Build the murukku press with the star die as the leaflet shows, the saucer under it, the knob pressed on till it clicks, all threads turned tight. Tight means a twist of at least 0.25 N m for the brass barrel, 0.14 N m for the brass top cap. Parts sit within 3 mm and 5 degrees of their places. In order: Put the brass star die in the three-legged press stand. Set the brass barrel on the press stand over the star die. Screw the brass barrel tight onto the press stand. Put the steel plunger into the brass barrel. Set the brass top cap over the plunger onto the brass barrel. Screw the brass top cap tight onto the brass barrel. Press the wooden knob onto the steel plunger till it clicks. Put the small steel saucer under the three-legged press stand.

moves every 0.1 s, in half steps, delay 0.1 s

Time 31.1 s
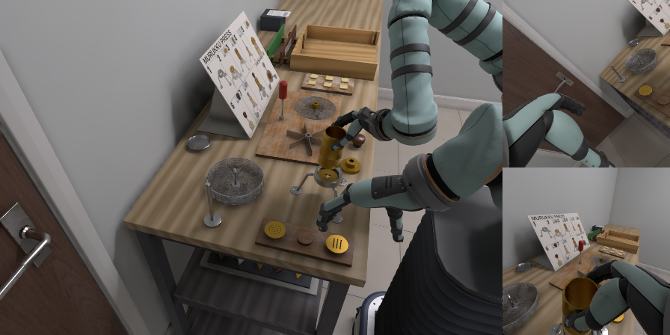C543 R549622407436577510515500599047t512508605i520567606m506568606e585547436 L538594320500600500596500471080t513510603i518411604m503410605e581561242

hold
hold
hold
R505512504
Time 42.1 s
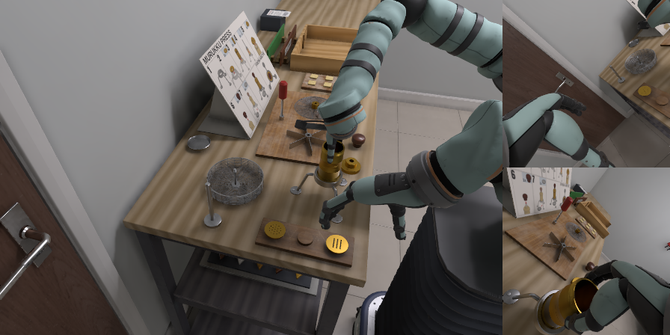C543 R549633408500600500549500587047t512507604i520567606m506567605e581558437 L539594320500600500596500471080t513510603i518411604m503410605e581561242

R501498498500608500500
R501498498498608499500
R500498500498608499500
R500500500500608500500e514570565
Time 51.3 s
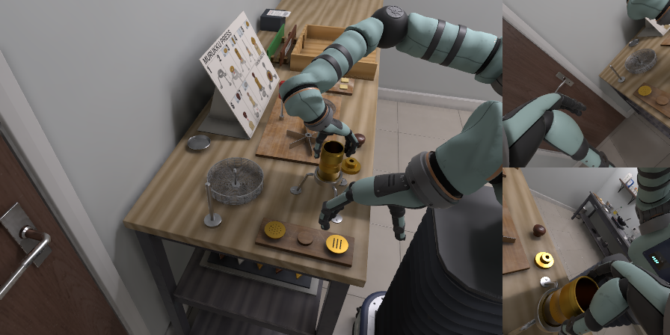C543 R549634407500600499597500523063t513501605i520577606m506577606e579573446 L538594320500600500596500471080t513510603i518411604m503410605e581561242

R503496505502392501500
R503496503502392501500
R501496502500392500500
R501498502499394502500e515466505
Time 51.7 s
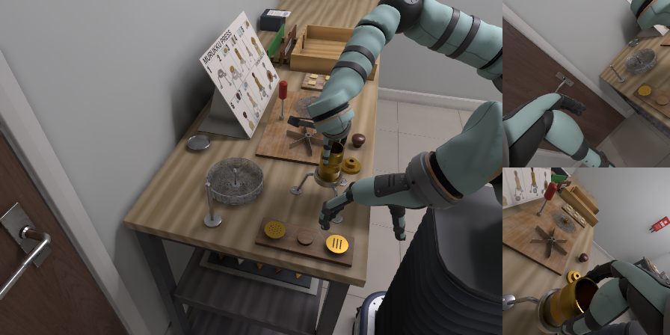C543 R549633407500600500548500588063t513501605i520577606m506577606e579560437 L539594320500600500596500471080t513510603i518411604m503410605e581561242

R502498501499396502500
R502496501500396500500
R501496502500394500500e528476540
R502496501500394500500
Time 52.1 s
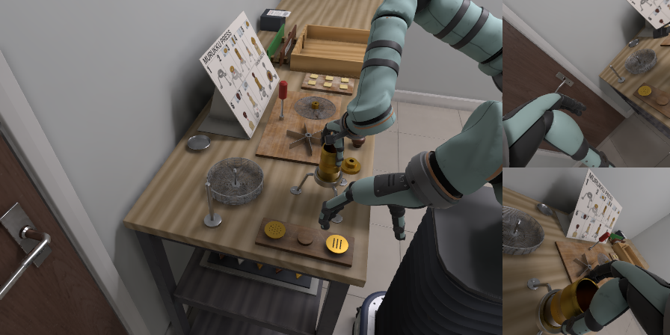C543 R548633407500600500468500595063t513501605i520577606m506577606e584553440 L538594320500600500596500471080t513510603i518411604m503410605e581561242

R502496501498396501500
R502498501498396501500
R502498501500394500500
R501498502500394500500
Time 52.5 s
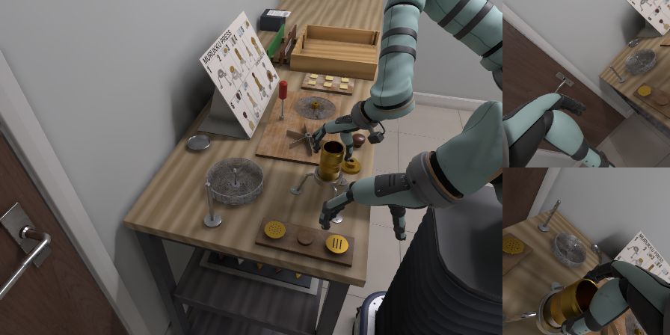C543 R548633407500600500409500541063t513501605i520577606m506577606e592550454 L539594320500600500596500471080t513510603i518411604m503410605e581561242

R501498502498396499500i500501500
R501496502498410499500t500505500i500497500m500495500
R501498502498432499500
R499498502498458499500m500495500
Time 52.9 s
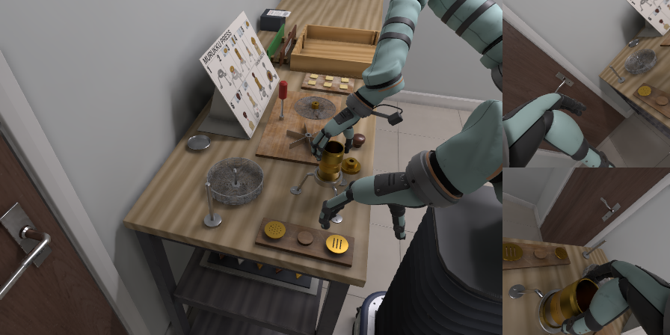C543 R549633407500600501405501469059t513503605i520576606m506575606e604553468 L539594321500600500596500471080t513510603i518411604m503410605e581561242

R500496500498484501500t500504500i500497500m500495500
Rt500504500i500497500m500495500
Rt500499500i500497500m500495500
Rt500499500i500497500m500499500
R502498501501514498500i500496500
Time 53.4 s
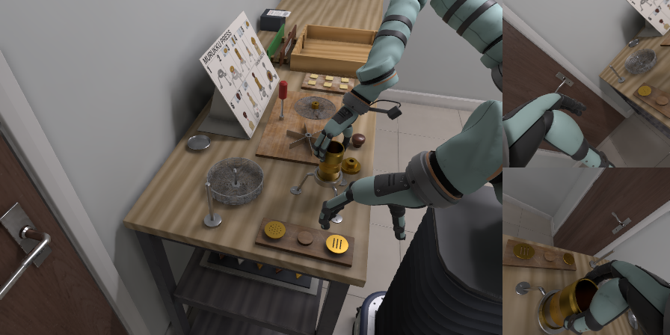C543 R548633407500600500410500457052t513506605i520572606m506569606e606553471 L539594320500600500596500471080t513510603i518411604m503410605e581561242

R502498501501536498500
R502498501500564500500i500496500
R502498501500590500500t500504500i500499499m500497499
R502498501500604500500t501512500i500496500m500494499
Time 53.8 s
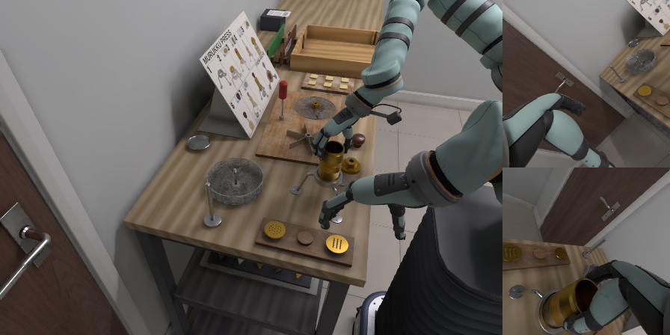C543 R548633407501600500401501483051t512505605i520569606m506569606e603554468 L539594320500600500596500471080t513510603i518411604m503410605e581561242

R504498501502608501500t501518499i499493499m500491498
R502496501502608501500t502518498i499492499
R502498501502608501500t503519498i499491499m499490498
R502496501502608501500
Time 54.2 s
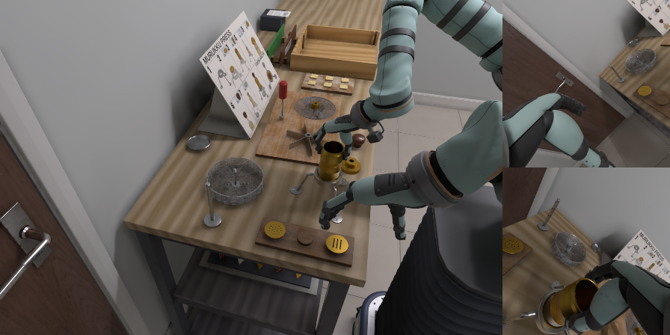C543 R548634407501600499420501560048t511507605i520567605m506568605e591552453 L539594320500600500596500471080t513510603i518411604m503410605e581561242

R504496501502608501500
R504498501502608501500
R502498499500608500500
R502496499500608500500
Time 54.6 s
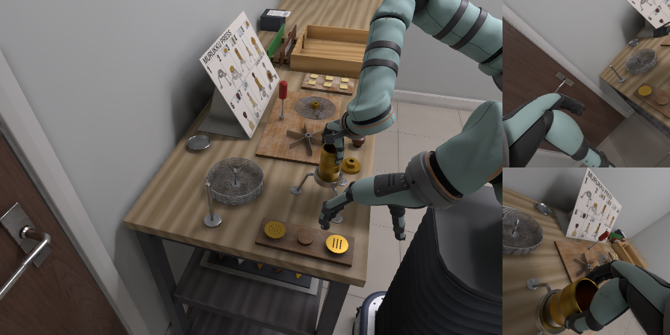C543 R548634408500600500489500599047t512508605i520567605m505567605e583555440 L538594320500600500596500471080t513510603i518411604m503410605e581561242

R502496499500608500500
R502498499500608500500
R502498499500606500500
R502498499500606500500
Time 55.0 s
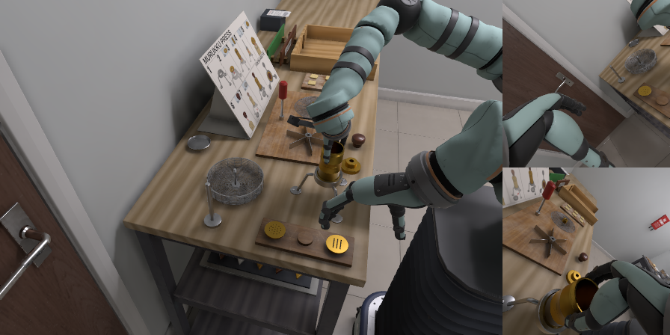C543 R549634407500600500566500575047t512508605i520568605m505568605e579563438 L539594320500600500596500471080t513510603i518411604m503410605e581561242

R502498499498608499500
R502498501498608499500e513568562
R502498501500608500500
R502498501500608500500t500517498i499490499
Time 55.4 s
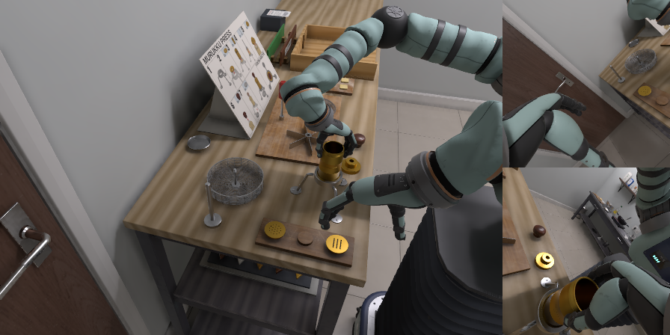C543 R549634407500600500600500503047t514508605i520568605m505568605e580575448 L539594320500600500596500471080t513510603i518411604m503410605e581561242

R502498501500606500500
R502498501498606499500
R502498501498608499500
R500498500500608500500
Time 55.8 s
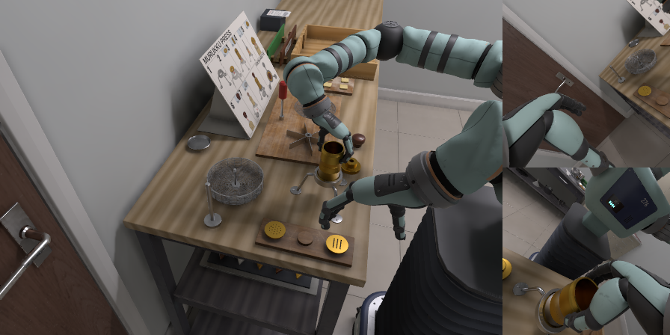C543 R549634407500600500570500429047t513508605i520568605m505568605e588589464 L539594320500600500596500471080t513510603i518411604m503410605e581561242

R500498500500608500500
R502496501498594501500
R502496501498572501500t499517498m500491498
R501496498498544499500t500508499i500496499m500495499
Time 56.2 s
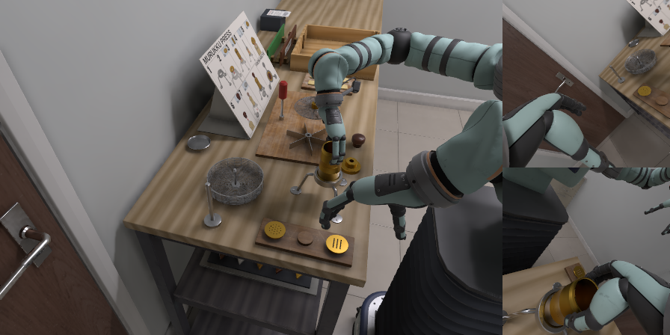C543 R549634407500600500499500400047t513508605i520568605m505568605e601597476 L539594320500600500596500471080t513510603i518411604m503410605e581561242

R501496498500518500500t501500500i500501500m500499500
R502496501500490500500t501499500m500501500
R502496501500462500500t501499500i500502500m500502500
R502498499500434500500t500498500i500502500m500502500
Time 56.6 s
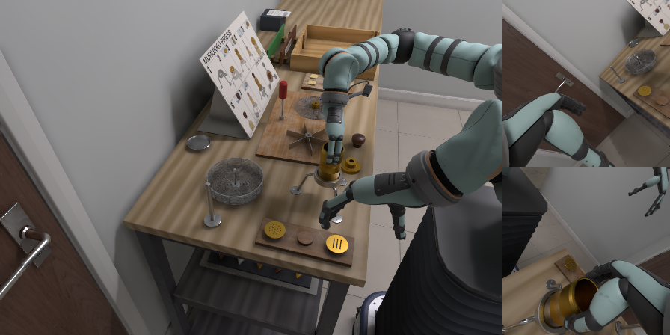C543 R548634407500600500483500401050t513506604i520569605m505569606e604598478 L539594320500600500596500471080t513510603i518411604m503410605e581561242

R504500499499408502500t500497500i500503500m500503500
R504498499499396502500t500494500i500507500m500508500
R504496499502392501500t500496500i500506500m500507500
R504496499502392501500t500498500
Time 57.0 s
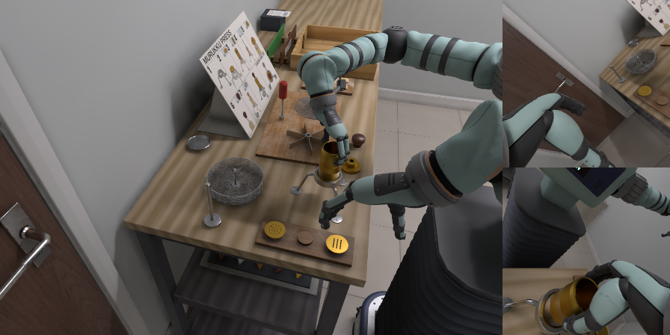C543 R549634407500600499545499411057t513503605i520573606m505573606e594593470 L539594321500600500596500471080t513510603i518411604m503410605e581561242

R502496501502392501500
R504496501502394501500
R504496501502394501500
R504498501502392501500
